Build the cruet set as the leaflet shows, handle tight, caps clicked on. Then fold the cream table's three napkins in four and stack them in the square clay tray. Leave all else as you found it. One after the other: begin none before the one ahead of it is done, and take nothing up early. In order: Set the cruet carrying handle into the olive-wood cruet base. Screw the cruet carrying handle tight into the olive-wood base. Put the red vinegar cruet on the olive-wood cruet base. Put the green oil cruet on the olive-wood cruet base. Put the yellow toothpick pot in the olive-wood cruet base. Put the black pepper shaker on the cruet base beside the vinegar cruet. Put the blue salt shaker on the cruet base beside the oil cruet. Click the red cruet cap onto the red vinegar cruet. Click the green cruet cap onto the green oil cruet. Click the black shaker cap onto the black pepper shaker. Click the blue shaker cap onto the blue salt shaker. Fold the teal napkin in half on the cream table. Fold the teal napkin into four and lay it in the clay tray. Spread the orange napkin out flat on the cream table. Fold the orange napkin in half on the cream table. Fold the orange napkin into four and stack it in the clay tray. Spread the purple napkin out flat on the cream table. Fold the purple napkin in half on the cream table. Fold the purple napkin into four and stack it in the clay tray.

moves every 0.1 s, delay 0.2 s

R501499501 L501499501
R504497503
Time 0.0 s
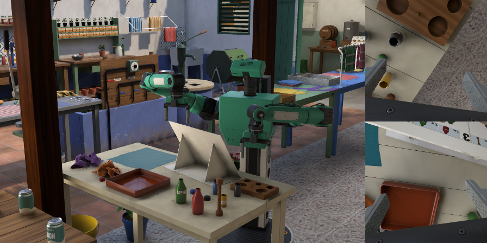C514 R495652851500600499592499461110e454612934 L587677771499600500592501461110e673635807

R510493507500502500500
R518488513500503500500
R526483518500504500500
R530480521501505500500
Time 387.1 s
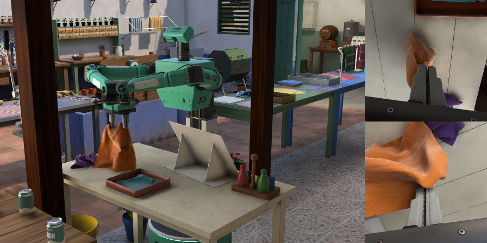C514 R400670903500600500442500581002e360605987 L426660858500600500422500437002e518590849

R498474514500496500500 L512481518500497499500
R499475515501496500500 L513481519500497499500
R499476515501496500500e498486513 L513481519501497500500
R500476515500495500500e498487514 L512481518501497500500
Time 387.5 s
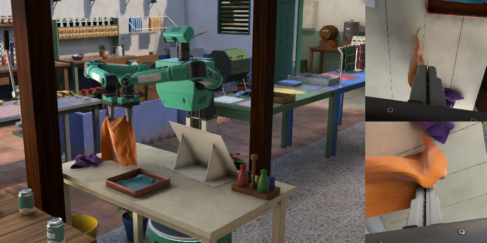C514 R399659909500600500439500579002e359600992 L430652865500600500425500434002e522584850

R500476516500495500500 L512481518500497500500
R499476517500496500500 L512481519500497500500
R499475517500496500500 L512481518500498500500
R500476516501495500500 L513482518500498500500
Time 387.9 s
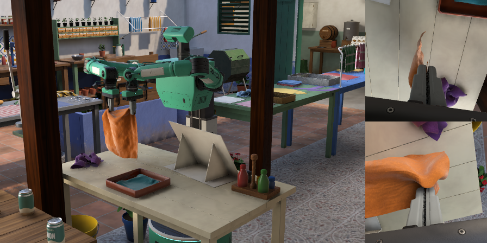C514 R398650915500600500433500575002e358595999 L435645872500600500428500430002e525579850

R500476516501495500500 L513482518500497500500e505488504
R500478515500496500500 L512483517501497500500e504488504
R499480514500496500500 L510484514500497500500
R500485510 L508488511
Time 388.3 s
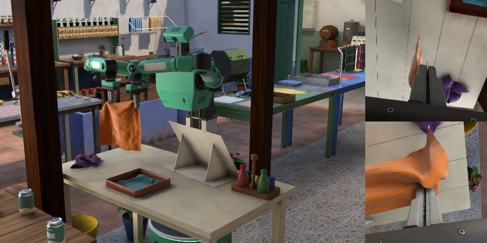C514 R398640922500600500429500570002e357592999 L440637880499600500431500428002e528574851

R500490507501498500500 L506491507500499500500
R500495504 L504496503
hold
R501499501
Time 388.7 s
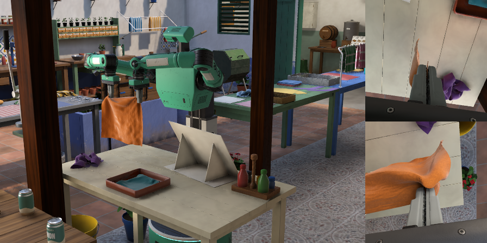C514 R397633926500600500426500567002e357589999 L443632885499600500433499426002e530571852

hold
L502499500
hold
hold
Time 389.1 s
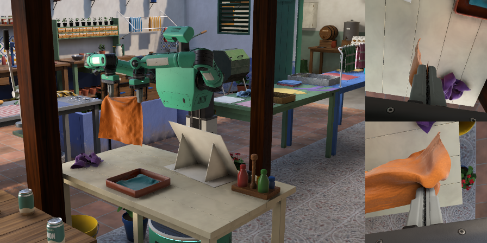C514 R397633926501600500426500567002e357589999 L443632885500600500433500426002e530571852

hold
hold
hold
hold
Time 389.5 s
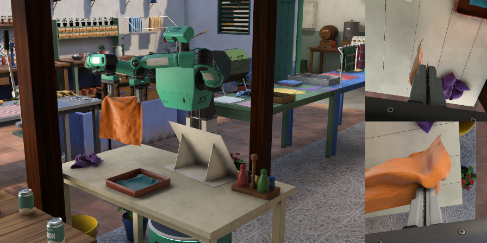C514 R397633926501600500426500567002e357589999 L443632885500600500433500426002e530571852

hold
hold
hold
hold
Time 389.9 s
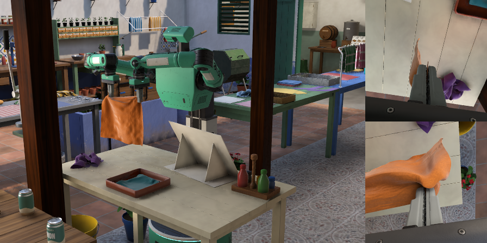C514 R397633926501600500426500567002e357589999 L443632885500600500433500426002e530571852

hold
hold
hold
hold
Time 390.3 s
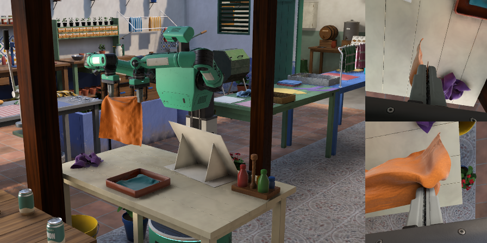C514 R397633926501600500426500567002e357589999 L443632885500600500433500426002e530571852

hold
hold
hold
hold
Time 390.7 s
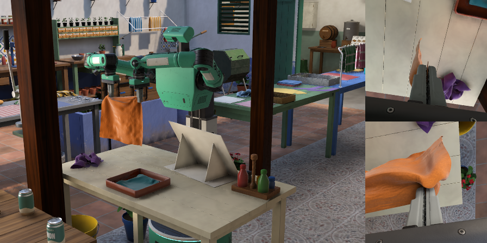C514 R397633926501600500426500567002e357589999 L443632885500600500433500426002e530571852

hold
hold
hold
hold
